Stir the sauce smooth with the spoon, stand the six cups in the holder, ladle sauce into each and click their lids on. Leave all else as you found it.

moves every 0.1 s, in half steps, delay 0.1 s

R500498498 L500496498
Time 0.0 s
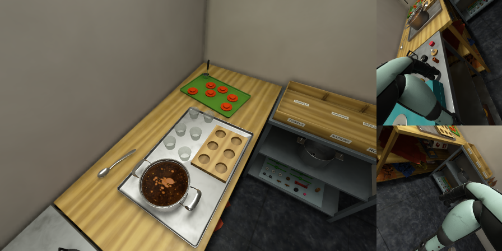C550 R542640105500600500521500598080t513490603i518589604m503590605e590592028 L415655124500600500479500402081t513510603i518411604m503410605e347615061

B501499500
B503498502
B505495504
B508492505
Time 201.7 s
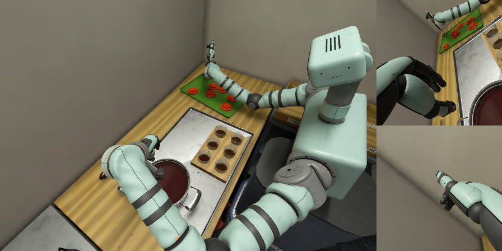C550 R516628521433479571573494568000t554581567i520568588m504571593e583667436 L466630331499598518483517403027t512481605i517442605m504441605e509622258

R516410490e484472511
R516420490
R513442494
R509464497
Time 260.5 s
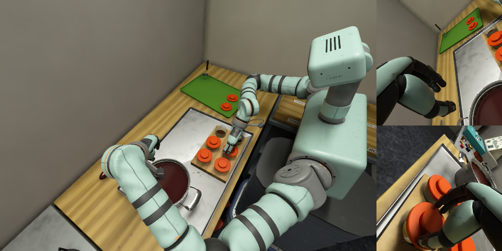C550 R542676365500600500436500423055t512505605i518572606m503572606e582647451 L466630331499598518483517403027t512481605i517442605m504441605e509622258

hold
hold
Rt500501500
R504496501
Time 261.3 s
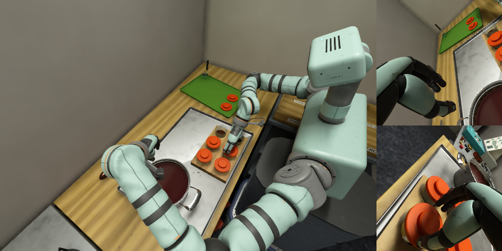C550 R542672366500600500436500423056t512505605i518573606m503573605e583643453 L466630331499598518483517403027t512481605i517442605m504441605e509622258

R510476585500506500500
R510490599500506500500
R511498605500504500500e586502555
R511500605500506498500e587500547
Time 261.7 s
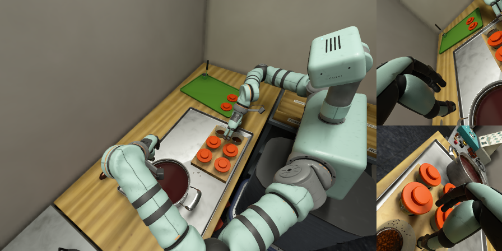C550 R544668388499600500433499425056t512505605i518573606m503573605e599640466 L466630331499598518483517403027t512481605i517442605m504441605e509622258

R511500603500506498500e587494539
R511498605502506500500
R511498605502506500500
R511500605500506500500
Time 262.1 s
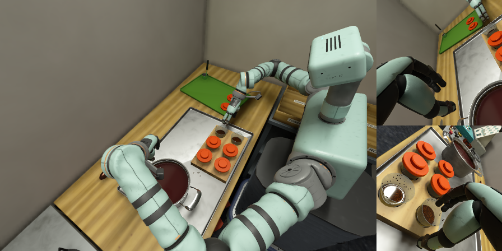C550 R546669412500600500430499429056t512505605i518573606m503573605e618638474 L466630331499598518483517403027t512481605i517442605m504441605e509622258

R509500605500506500500
R511498603502506498500
R511498603
R513500604500504500500
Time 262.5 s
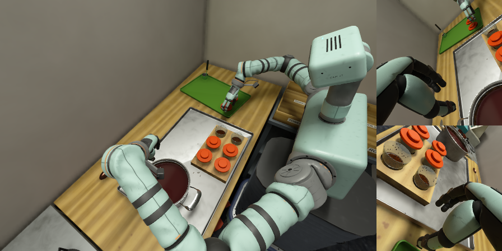C550 R548669432500600500427500431056t512505605i518573606m503573605e632634476 L466630331499598518483517403027t512481605i517442605m504441605e509622258

R521506603
R530514600502500500500
R537520595502496500500
R542524590502494498500
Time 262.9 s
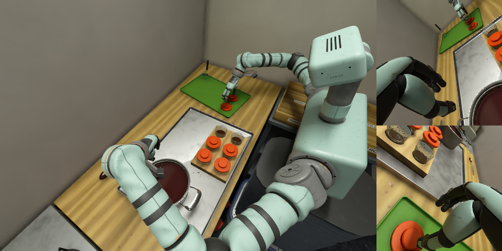C550 R553671455500600499427499432056t512505605i518573606m503573605e643633476 L466630331499598518483517403027t512481605i517442605m504441605e509622258

R543528582502494498500
R539530569502494500500
R527528547
R512524522
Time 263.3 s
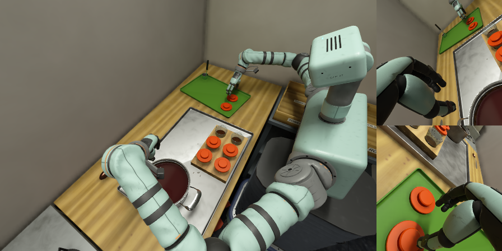C550 R562678472499600500430499429056t512505605i518573606m503573605e648634475 L466630331499598518483517403027t512481605i517442605m504441605e509622258

R505514507
hold
hold
hold
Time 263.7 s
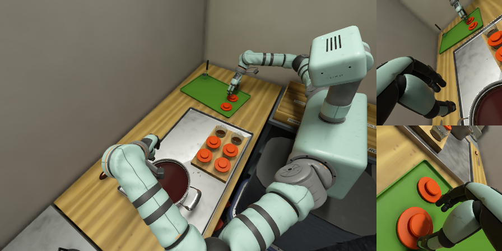C550 R563681474500600500430500429056t512505605i518573606m503573605e648635475 L466630331499598518483517403027t512481605i517442605m504441605e509622258

hold
hold
hold
R500496498
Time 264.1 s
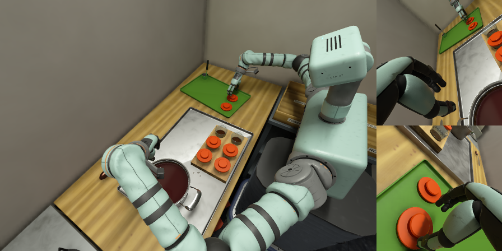C550 R563681474500600500430500429056t512505605i518573606m503573605e648635475 L466630331499598518483517403027t512481605i517442605m504441605e509622258

hold
hold
R504506499
R506516499
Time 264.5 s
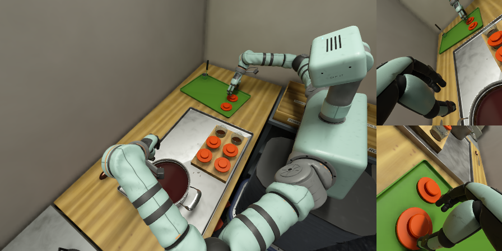C550 R563682473500600500430500429056t512505605i518573606m503573605e648635475 L466630331499598518483517403027t512481605i517442605m504441605e509622258

R506528499
R504534499i500499500m500497500
R502530498500498500500t500506500i500493500m500491500
R502520498t500509500i500490500m500488500
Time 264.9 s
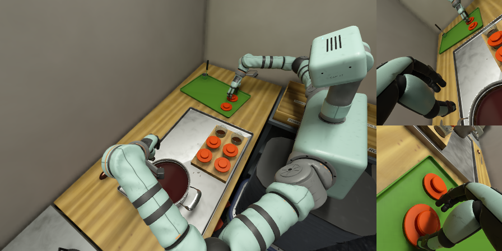C550 R563688473500600500430500428055t512505605i518573606m503572606e648639474 L466630331499598518483517403027t512481605i517442605m504441605e509622258

R502510498t500509500i500490500m500495500
Rt500509500i500495500m500495500
Rt500501499i500497499m500498499
Rt501510498i500491498m501493499
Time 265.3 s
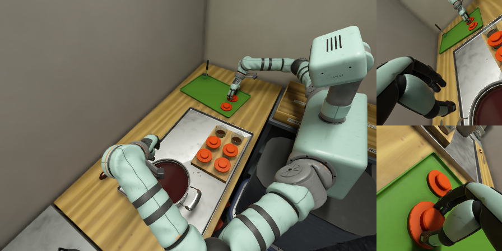C550 R563690473500600500431500428037t512514605i518563606m503563605e648640474 L466630331499598518483517403027t512481605i517442605m504441605e509622258

Rt502517496i500486497m501492498
Rt502520496i500486497m500492498
Rt501520495i499486497m500492498
R502494500t501521495
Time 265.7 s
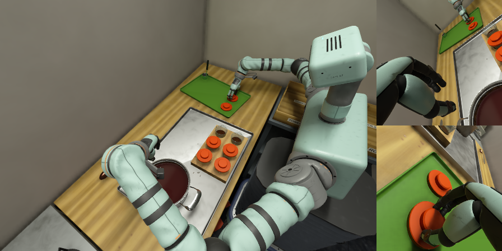C550 R563690473500600500431500428033t513515604i518560605m503560605e648640474 L466630331499598518483517403027t512481605i517442605m504441605e509622258

R502482500t501520496
R500462498500502500500t501519496i499487497
R496438489t501517497i500489498m501493499
R486428473500502500500t500514497i500491498m500495499
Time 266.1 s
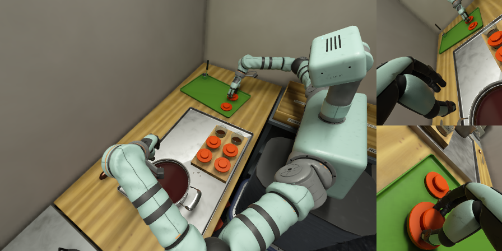C550 R563685473500600500430500429033t513514604i518560605m503560605e648636474 L466630331499598518483517403027t512481605i517442605m504441605e509622258

R473442445500504500500t500512498i500492498
R463456421498508500500t500510499i499494499m500496499
R458466412498508500500t500508499i499495499
R459472408500508500500m501497499
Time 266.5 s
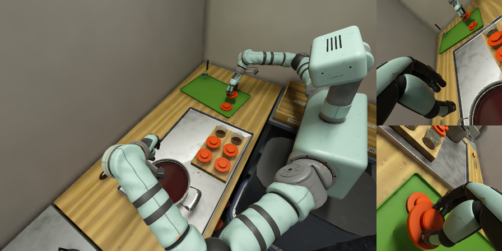C550 R556673460501600500427500432034t513514605i518560605m503560606e642633476 L466630331499598518483517403027t512481605i517442605m504441605e509622258

R461478404500508502500
R466484403500508502500t500511498i500494499
R470490402498508500500t501512498m500496499
R474494400498508500500t501513498i500493499
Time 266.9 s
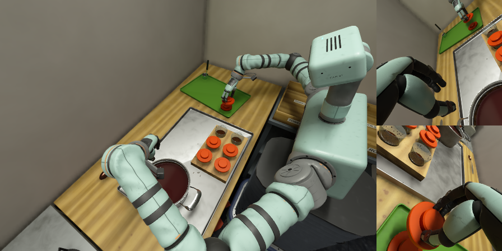C550 R547669439501600501423501436034t512514604i518560605m504560606e631634476 L466630331499598518483517403027t512481605i517442605m504441605e509622258

R474496400500510502500i499492498m500495498
R474496400500510502500
R474496400498510502500t501512498
R476496403498510502500t501514498e415518474
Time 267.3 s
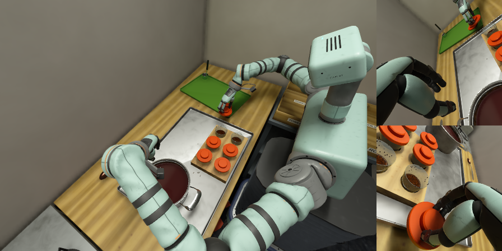C550 R541669417501600500419501442033t513514604i518560605m503560605e615636473 L466630331499598518483517403027t512481605i517442605m504441605e509622258

R479496409500508500500t501516497i500491498m500495499e418516468
R482496424500508500500i500490498m500494499
R488494449
R495496471498502502500t500515497
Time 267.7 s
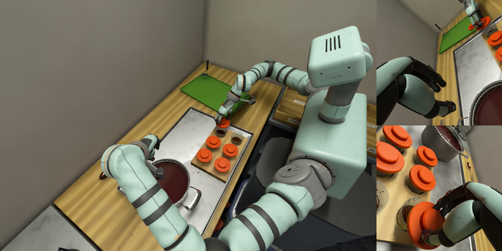C550 R535669398501600501415501447033t513514604i518560605m503560605e600638467 L466630331499598518483517403027t512481605i517442605m504441605e509622258

Rt500514497i499492498m501495498
R502498498t500512498
Ri500493498
Rt500514498i500492499
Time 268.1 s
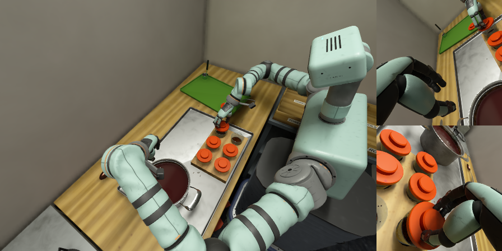C550 R535669396500600500415500448033t513514604i518560605m503560605e598638466 L466630331499598518483517403027t512481605i517442605m504441605e509622258

Rt501516497i500491498
Rt501517497i499490498m500494499
R504498503t501516497
Rt501515497i499491498
